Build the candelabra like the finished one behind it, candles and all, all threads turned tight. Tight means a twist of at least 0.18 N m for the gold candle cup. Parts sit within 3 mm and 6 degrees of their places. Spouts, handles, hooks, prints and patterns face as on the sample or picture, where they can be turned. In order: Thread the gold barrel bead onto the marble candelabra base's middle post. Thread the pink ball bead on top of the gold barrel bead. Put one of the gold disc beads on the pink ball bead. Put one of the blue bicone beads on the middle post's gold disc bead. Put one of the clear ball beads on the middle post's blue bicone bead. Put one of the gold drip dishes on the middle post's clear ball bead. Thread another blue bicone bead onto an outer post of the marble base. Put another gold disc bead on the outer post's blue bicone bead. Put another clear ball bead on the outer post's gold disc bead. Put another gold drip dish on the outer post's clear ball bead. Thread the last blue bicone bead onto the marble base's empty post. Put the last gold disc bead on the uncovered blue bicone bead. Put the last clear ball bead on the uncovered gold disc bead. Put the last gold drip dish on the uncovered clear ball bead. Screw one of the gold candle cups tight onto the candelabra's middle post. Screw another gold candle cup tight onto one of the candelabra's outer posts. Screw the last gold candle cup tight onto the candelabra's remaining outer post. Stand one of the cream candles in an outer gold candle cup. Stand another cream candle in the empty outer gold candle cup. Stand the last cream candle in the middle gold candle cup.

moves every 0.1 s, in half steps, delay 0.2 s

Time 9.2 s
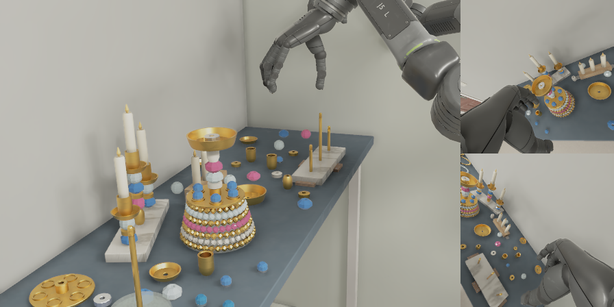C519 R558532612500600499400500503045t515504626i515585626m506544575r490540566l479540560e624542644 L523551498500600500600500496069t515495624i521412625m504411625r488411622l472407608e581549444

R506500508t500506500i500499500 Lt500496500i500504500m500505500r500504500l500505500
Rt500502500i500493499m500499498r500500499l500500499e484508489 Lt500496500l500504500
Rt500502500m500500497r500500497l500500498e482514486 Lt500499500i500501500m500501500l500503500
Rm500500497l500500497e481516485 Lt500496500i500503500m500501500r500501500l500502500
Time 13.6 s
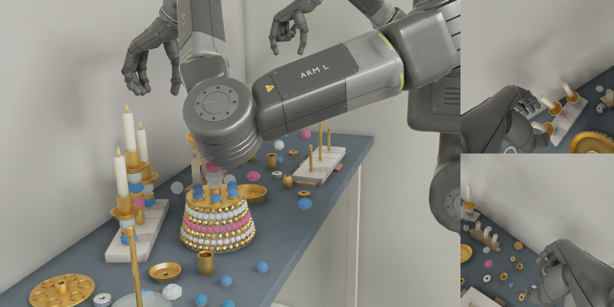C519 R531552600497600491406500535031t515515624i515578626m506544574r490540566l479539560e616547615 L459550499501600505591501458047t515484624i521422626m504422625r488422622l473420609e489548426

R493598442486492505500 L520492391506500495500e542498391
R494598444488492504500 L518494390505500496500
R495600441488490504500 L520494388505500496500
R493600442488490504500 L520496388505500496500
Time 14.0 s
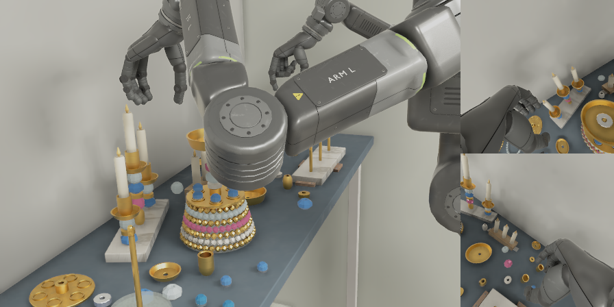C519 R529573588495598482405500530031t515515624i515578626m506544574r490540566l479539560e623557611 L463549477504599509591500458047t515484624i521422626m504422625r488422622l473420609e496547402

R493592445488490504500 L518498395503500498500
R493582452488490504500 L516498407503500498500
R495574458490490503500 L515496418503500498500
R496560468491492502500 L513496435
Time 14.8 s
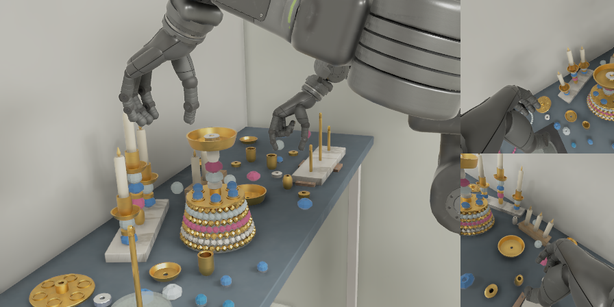C519 R526605569494594468402500517031t515515624i515578626m506544574r490540566l479539560e628574600 L470548442507599514590500457047t515484624i521422626m504422625r488422622l473420609e531517362

R496538478496496501500 L508494438503498498500e564466488
R494540476496496501500 L513494419505500496500
R498528484 L514492423506500498500
R499512493 L513494442
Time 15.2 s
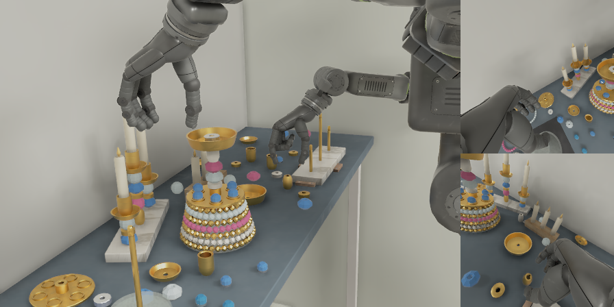C519 R526612565495593464401500515031t515515624i515578626m506544574r490540566l479539560e628577597 L471547431507598516591500458047t515484624i521422626m504422625r488422622l473420609e545501360

L507498469
hold
L497500502
hold
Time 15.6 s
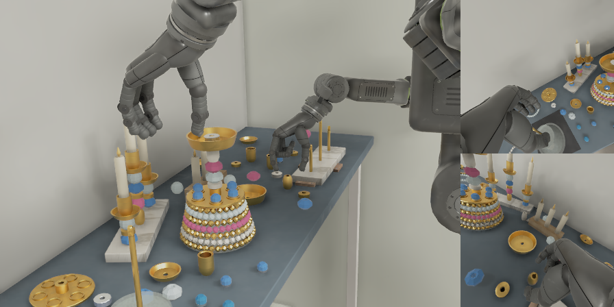C519 R526615563495593464401500514031t515515624i515578626m506544574r490540566l479539560e628579595 L474546420508598519591501458047t515484624i521422626m504422625r488422622l473420609e557498358

L500498503
hold
R500498503
R498498504 L499496506
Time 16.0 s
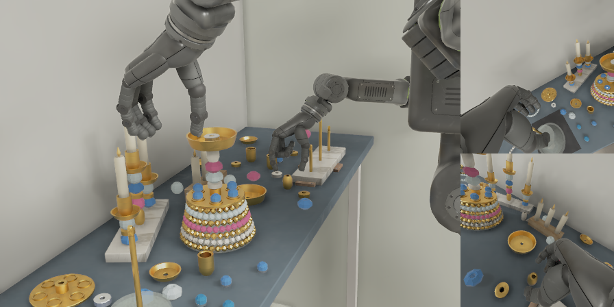C519 R526615563495593464401500514031t515515624i515578626m506544574r490540566l479539560e628579595 L473546420508598518591500458047t515484624i521422626m504422625r488422622l473420609e556498358

hold
hold
hold
R500522503t500505500i500495500
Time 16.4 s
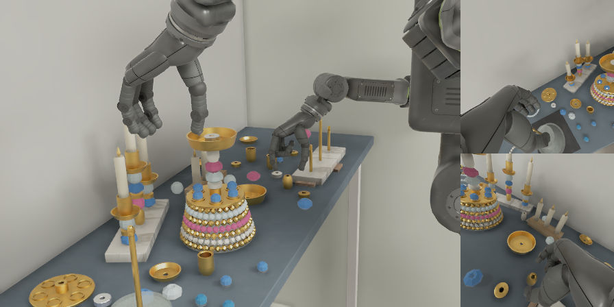C519 R525615563495593464401500514031t515515624i515578626m506544574r490540566l479539560e628579595 L474546420508598518591500458047t515484624i521422626m504422625r488422622l473420609e556498358

R498542504t500510500i500489500
R500546503t500512500i500487500
R500534503t500511500i500488500
R500520503500498500500t500508500i500493500
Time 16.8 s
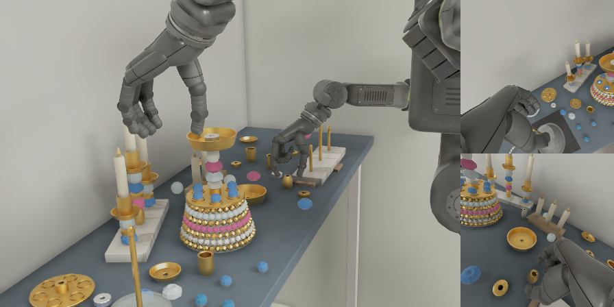C519 R525620563495593464401500514021t515521624i515571626m506544574r490540566l479539560e629580594 L474546420508598518591500458047t515484624i521422626m504422625r488422622l473420609e556498358

Rt500503500
Rt500502499i501495498
R498502501499498498500t500507498i501489497m500500498r500500498l500500498
Rt500513496i502485495m500500497r500500497l501500497
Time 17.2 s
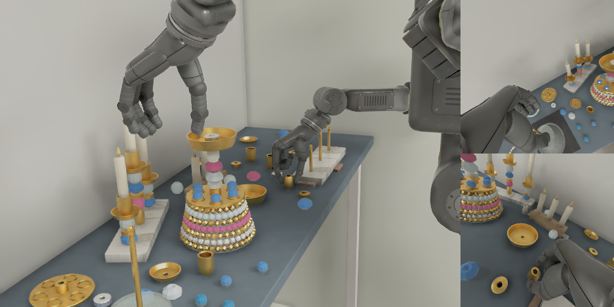C519 R525623563495593463401500513011t516528625i515564626m506544574r490540566l479539560e629581593 L474546420508598518591500458047t515484624i521422626m504422625r488422622l473420609e556498358

R500502503500498500500m500500497
Rt500515496i502486496m500500497r500500497l501501497
Rm500500497r500500497
Rm500500497l500500498
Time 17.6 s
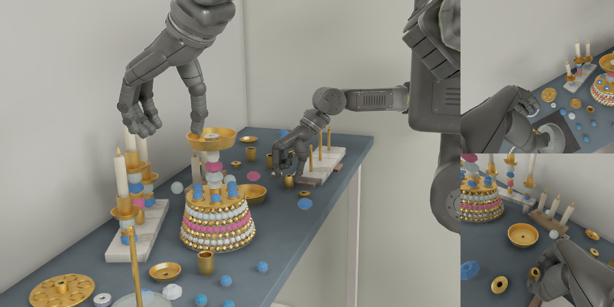C519 R525623563495593463401500512010t516528624i515562625m506544571r490540563l479539557e629581593 L473546420508598518591500458047t515484624i521422626m504422625r488422622l473420609e556498358

Rm500500497r500500497l500500498
R498498501
R502482503t501515496m500500497r500501497l500501498
R505460509500498500500
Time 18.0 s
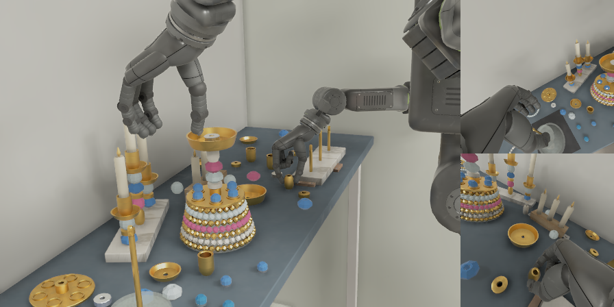C519 R525623563495593463401500512010t515528624i515562626m506544567r490540560l479540554e629581593 L474546420508598518591500458047t515484624i521422626m504422625r488422622l473420609e556498358

R513434523500496500500m500500497l500501498
R524420537500494500500
R532414551500492500500m500501498r500501499l500501499
R537414557499492498500
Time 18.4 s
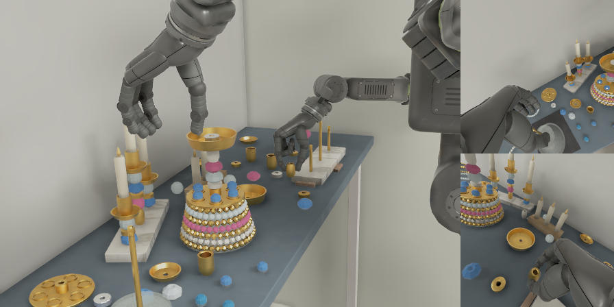C519 R528614566496593463400500510010t515528624i515562626m506544564r490541557l479541552e630577597 L473546420508598518591500458047t515484624i521422626m504422625r488422622l473420609e556498358

R539418563499490498500e537420537
R540424565499488498500t502514496r499501499
R541428569500488500500 L498500501
R541430572498490501500
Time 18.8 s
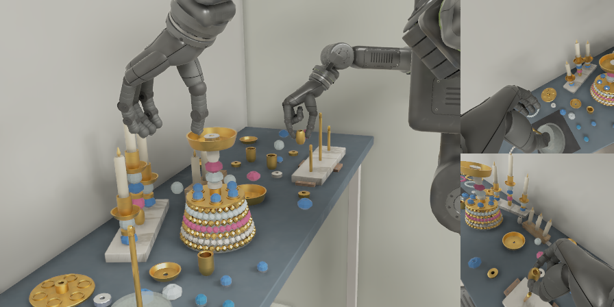C519 R536596578499593463400500503010t515528624i515562626m507545563r490542557l478541551e636561606 L474546420508598518591500458047t515484624i521422626m504422625r488422622l473420609e556498358

R541438572497492500500e535434509
R538452572499492498500
R529480561499494498500
R518504547500496500500
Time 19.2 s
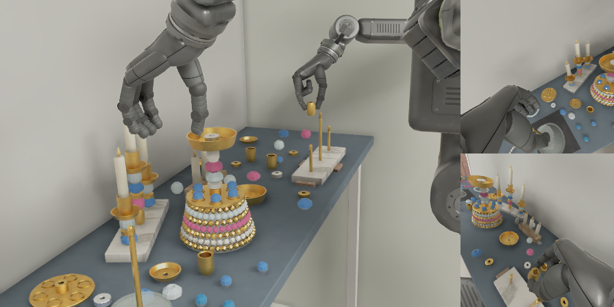C519 R545583593501593463400500497010t515529624i515562626m507545563r490542556l478542551e644544610 L474546420508598518591500458047t515484624i521422626m504422625r488422622l473420609e556498358

R507510525
R500504510
hold
hold
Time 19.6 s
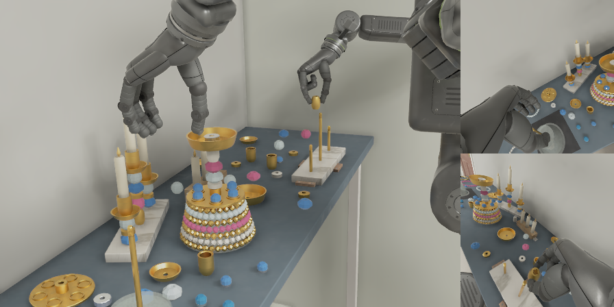C519 R548582601502593463400499494010t515529624i515562626m507545563r490542556l478542551e647545608 L474546420508598518591500458047t515484624i521422626m504422625r488422622l473420609e556498358

hold
hold
hold
R496500501
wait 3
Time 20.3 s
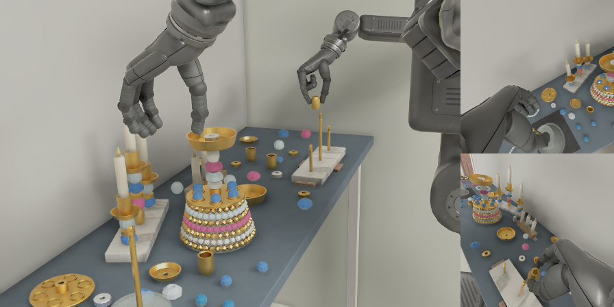C519 R548583601502593463400500494010t515529624i515562626m507545563r490542556l478542551e647545609 L474546420508598518591500458047t515484624i521422626m504422625r488422622l473420609e556498358

R510502490
R518506481
R517510482
R507512492
R500512500
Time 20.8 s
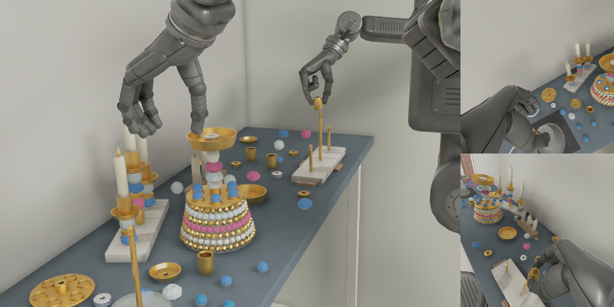C519 R550583599502593463400500494010t515529624i515562626m507545563r490542556l478542551e648547607 L474546420508598518591500458047t515484624i521422626m504422625r488422622l473420609e556498358

R498512501
hold
hold
hold
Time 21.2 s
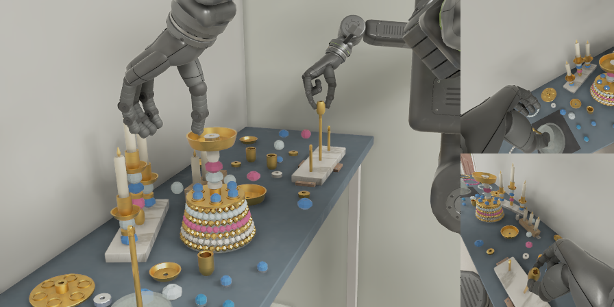C519 R551586598502593463400500494010t515529624i515562626m507545563r490542556l478542551e649549606 L474546420508598518591500458047t515484624i521422626m504422625r488422622l473420609e556498358

R498518501
R498540501
R498552501
R498554501e498510497
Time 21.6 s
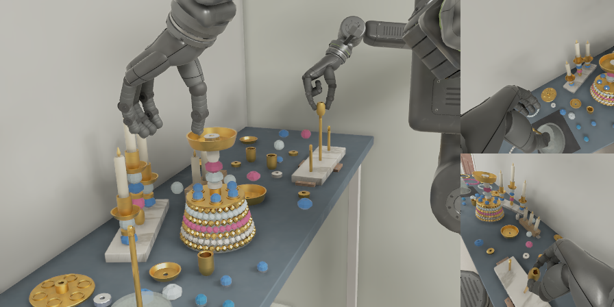C519 R551587598502593463400500494010t515529624i515562626m507545563r490542556l478542551e650549606 L474546420508598518591500458047t515484624i521422626m504422625r488422622l473420609e556498358

R498554501e495512496
R498554501
R498554501
R497554500
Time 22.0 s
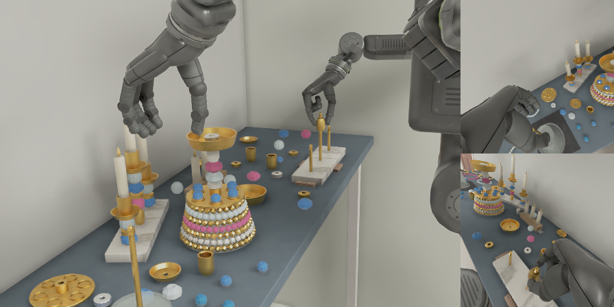C519 R551598598502593463400500494010t515529624i515562626m507545563r490542556l478542551e649552605 L474546420508598518591500458047t515484624i521422626m504422625r488422622l473420609e556498358

R498554501
R498552501
R498548501
R498542501
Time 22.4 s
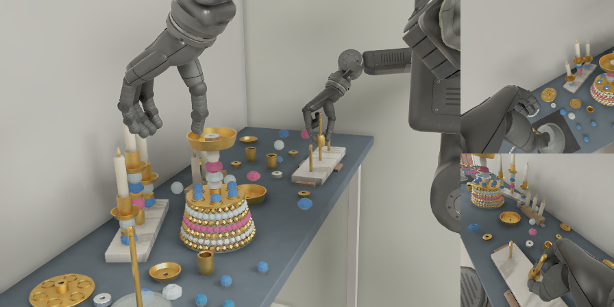C519 R551610598502593463400500494010t515529624i515562626m507545563r490542556l478542551e649558602 L474546420508598518591500458047t515484624i521422626m504422625r488422622l473420609e556498358

R498526501
R498510501
hold
hold
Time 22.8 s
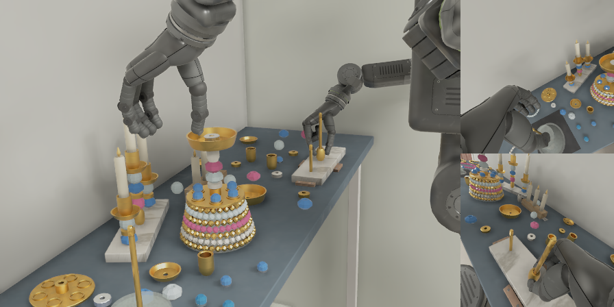C519 R551618598502593463400500494010t515529624i515562626m507545563r490542556l478542551e647563600 L474546420508598518591500458047t515484624i521422626m504422625r488422622l473420609e556498358

Rt501507499i501492498
Rt501500500i500499500
R498500501499502498500t500499500i500501500
R498496501t500499500i500502500
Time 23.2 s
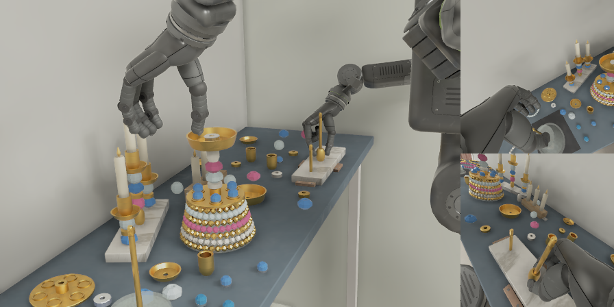C519 R551618598502593463400500494011t515528624i515562626m507545563r490542556l478542551e648563600 L474546420508598518591500458047t515484624i521422626m504422625r488422622l473420609e556498358

R498474501500500500500t500498500i500502500
R498448501500498500500t500498500i500502500
R498418501t500492500i500509500m500498503r500500503l500499501
R497400500t500487500i500514499m500499504r500499504l501498505
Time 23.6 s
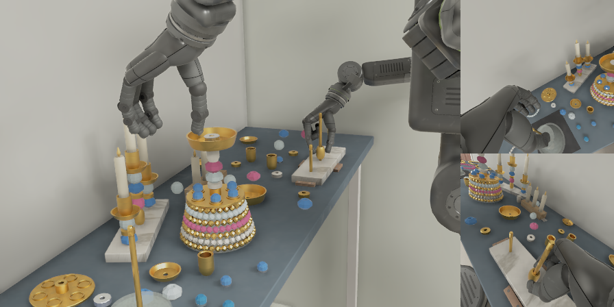C519 R551615598502593463400500495014t515526624i515565626m507545563r490542556l478542551e648562600 L474546420508598518591500458047t515484624i521422626m504422625r488422622l473420609e556498358

R499400498t500486500i500515499m500499507r501497504l500499504
R499412498t500492500m500499507r500499505l500499503
R497434510500502500500m500500506r500499505l500500502
R494452528500506500500m500500504
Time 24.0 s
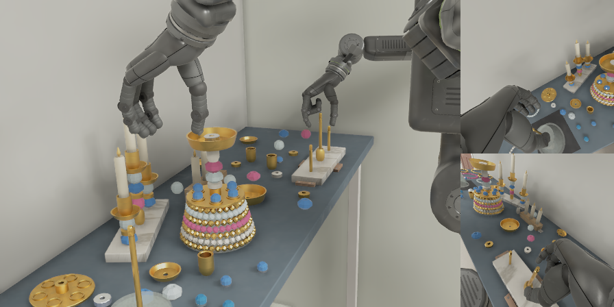C519 R551596598502593463400500494034t515513625i515580625m507544569r490540561l478540555e649552604 L474546420508598518591500458047t515484624i521422626m504422625r488422622l473420609e556498358

R494470551499518498500l501500502
R493480566500528500500r500500502
R497494568500534500500l500500502
R498504560500536500500e512502493
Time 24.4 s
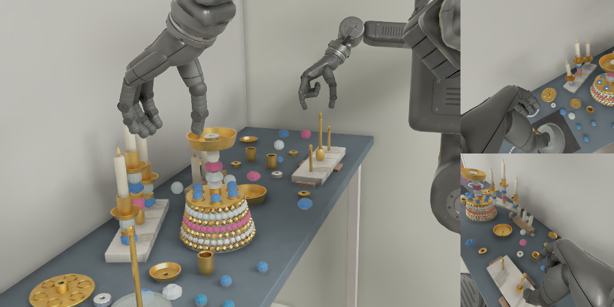C519 R550586605499593463400500503037t515511624i515582625m507543574r490540565l478540557e649548606 L474546420508598518591500458047t515484624i521422626m504422625r488422622l473420609e556498358

R500512553500538500500l500500501
R501516550500538500500
R502518552500538500500
R502520554502540499500
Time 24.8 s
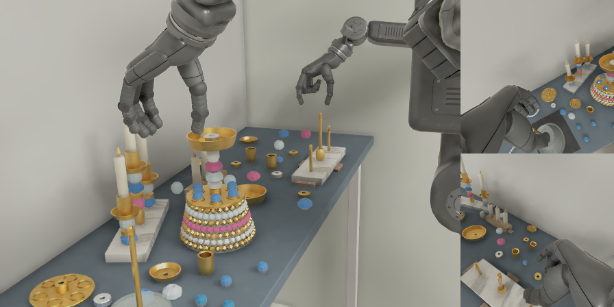C519 R550587617489593464404500529037t515511625i515582625m507543574r490540566l478539559e652549605 L474546420508598518591500458047t515484624i521422626m504422625r488422622l473420609e556498358

R503524559502538499500
R505530565500538500500
R503538576500538500500
R501544583500538500500
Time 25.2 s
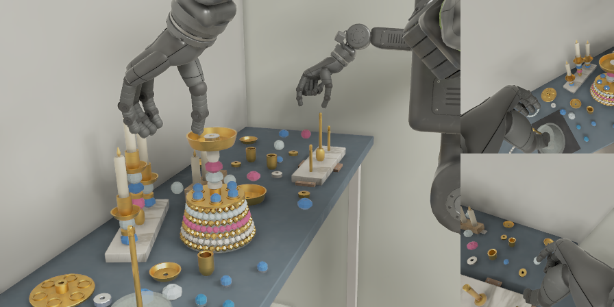C519 R550592629480593469416500554037t515511625i515582625m507543574r490540566l478539559e653551603 L474546420508598518591500458047t515484624i521422626m504422625r488422622l473420609e556498358

R500550588502538499500
R503554589502538499500
R502552582502538499500
R502548572502538499500
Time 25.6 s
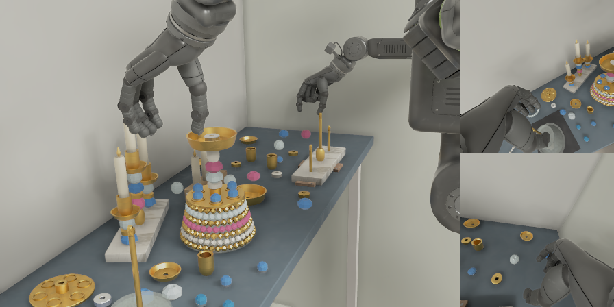C519 R551602646473593475434501575037t515511625i515582625m507543574r490540566l478539559e650553604 L474546420508598518591500458047t515484624i521422626m504422625r488422622l473420609e556498358

R502546564503538500500
R502544554501536502500
R502538542500528500500
R500528530502520499500
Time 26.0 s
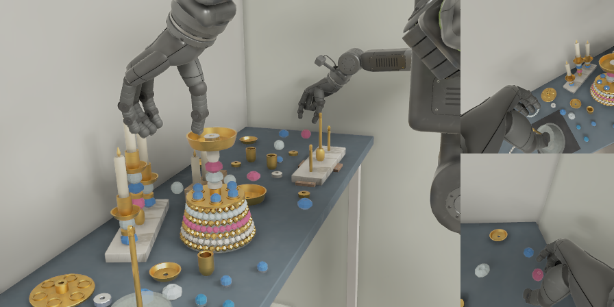C519 R552612661467593483456500590037t515511625i515582625m507543574r490540566l478539559e645559604 L474546420508598518591500458047t515484624i521422626m504422625r488422622l473420609e556498358

R501516517502510499500
hold
hold
hold
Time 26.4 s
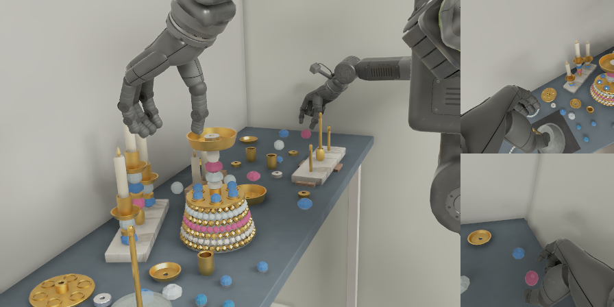C519 R552617667465593488467500594037t515511625i515582625m507543574r490540566l478539559e640564603 L474546420508598518591500458047t515484624i521422626m504422625r488422622l473420609e556498358

hold
R497520502t500502500i500497500
R497538502t500508500i500491500
R497542502t500511500i500488500
R497530502t500511500i500488500
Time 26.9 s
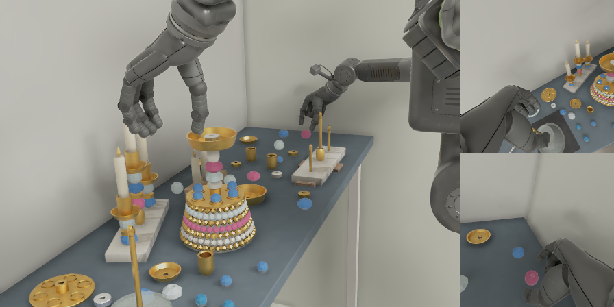C519 R552620667465593488467500594035t515512625i515581625m507543574r490540566l478539559e640565602 L474546420508598518591500458047t515484624i521422626m504422625r488422622l473420609e556498358

R498516501t500510500i500496500
R499506498t500503500i500496500
Rt500504500i500496500
R498500501500498500500t500502499i500497499
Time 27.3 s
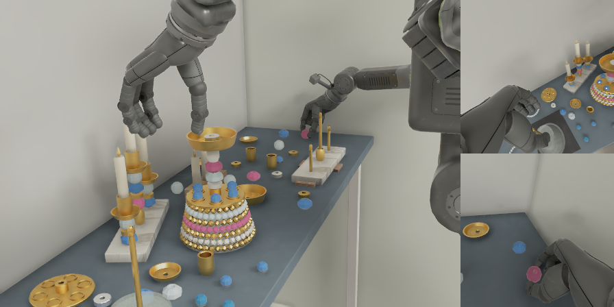C519 R552625667465593488467500594017t515525625i515569625m507543574r490540566l478539559e637568601 L474546420508598518591500458047t515484624i521422626m504422625r488422622l473420609e556498358

R498500501t501508498i501493498m500500498r500501498l501500499
R498500501500498500500t501514496i502488497m500500497r500500497l501500497
Ri502488497m500500497r500500497
Rt500513497i501487497m500500497r500500497l501500498
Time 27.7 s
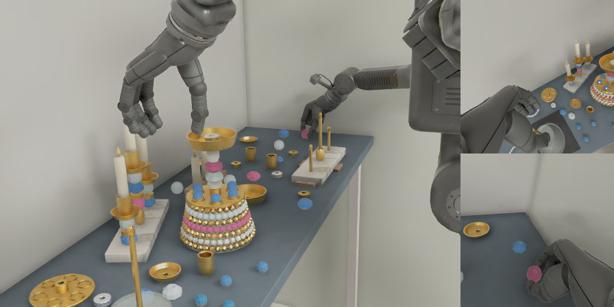C519 R552625667465593487466500594014t516526624i515567625m507543573r490540565l479539559e637568601 L474546420508598518591500458047t515484624i521422626m504422625r488422622l473420609e556498358

Rm500500497r500500497l501500498
Rt501513497m500500497r500500497l500500498
R499496498m500500497r500500497l500500498
R498482494500496500500
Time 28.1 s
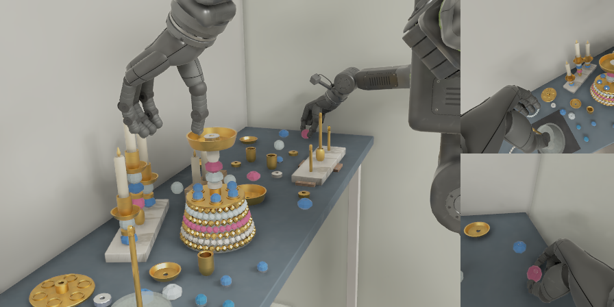C519 R552625667465593487466500594014t515527624i515567625m507544569r490540562l479540555e637568601 L474546420508598518591500458047t515484624i521422626m504422625r488422622l473420609e556498358

R497466490500492500500m500500497r500501497l500501498
R498452474500482500500e527460515
R498444458499472498500m500500497l500501498
R498444448499464498500m500501498r500501498
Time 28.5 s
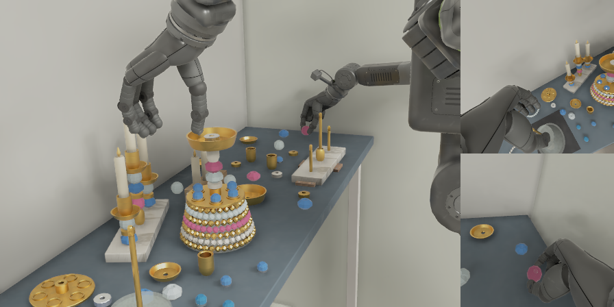C519 R552621665465593486462500592014t515527624i515567625m507544566r490540558l479540553e639566602 L474546421508598518591500458047t515484624i521422626m504422625r488422622l473420609e556498358

R496448445500462500500
R494450444500462500500
R493450442498462501500r499502499l500501499
R492450441497462500500
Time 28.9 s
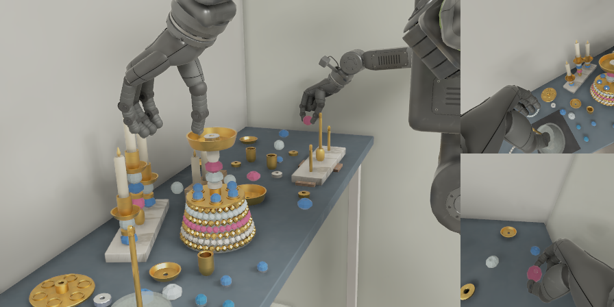C519 R552609654470593478440500580014t515527624i515567625m507544563r490541556l478541551e646556605 L474546420508598518591500458047t515484624i521422626m504422625r488422622l473420609e556498358

R492452438499462498500
R493452435500462500500
R493452432498462501500
R493452429498462501500
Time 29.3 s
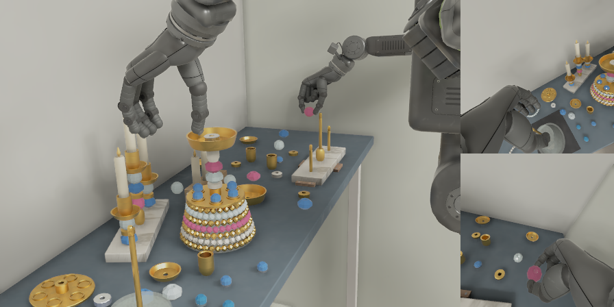C519 R551599641478593471421500561014t515527624i515567625m507545563r490543556l478542550e650549605 L474546420508598518591500458047t515484624i521422626m504422625r488422622l473420609e556498358

R493456429499462498500
R493462432499462498500
R491462433500462500500
R491468436498462501500
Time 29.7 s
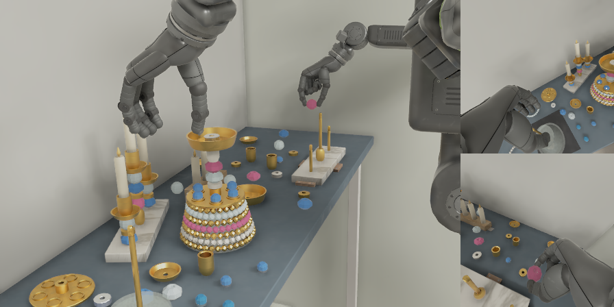C519 R550590626487593466407500537014t515527624i515567625m507545563r490543556l478542550e651548605 L474546420508598518591500458047t515484624i521422626m504422625r488422622l473420609e556498358

R491472436497462500500
R491480436499464498500e487474515
R491490439500468500500e490474513
R491502446500474500500
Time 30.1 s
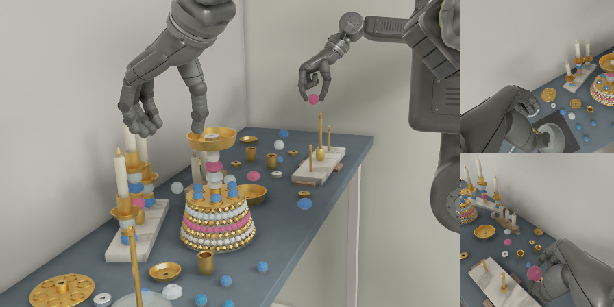C519 R549584612496593463401500511014t515527624i515567625m507545563r490543556l478542550e649546607 L474546420508598518591500458047t515484624i521422626m504422625r488422622l473420609e556498358

R493510458498482501500
R496510475
hold
R498500501499500498500
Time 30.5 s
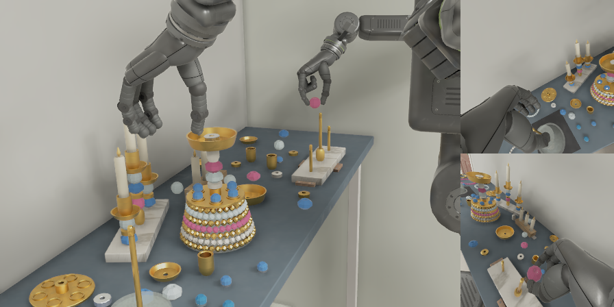C519 R548584602502593463400500494014t515527624i515567625m507545563r490543556l478542550e647542609 L474546420508598518591500458047t515484624i521422626m504422625r488422622l473420609e556498358

hold
hold
R509502488
R517504479
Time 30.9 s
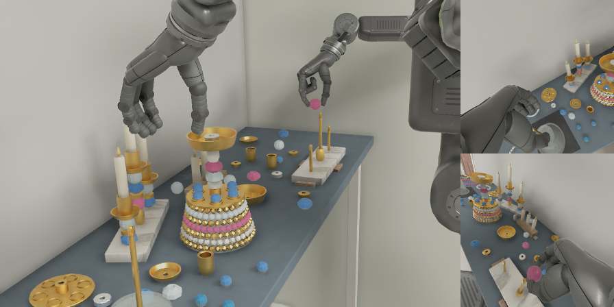C519 R548584602503593463400500494014t515527624i515567625m507545563r490543556l478542550e647542609 L474546420508598518591500458047t515484624i521422626m504422625r488422622l473420609e556498358

R517510482t500513497i503486496
R508510491
R500512497
R497512500
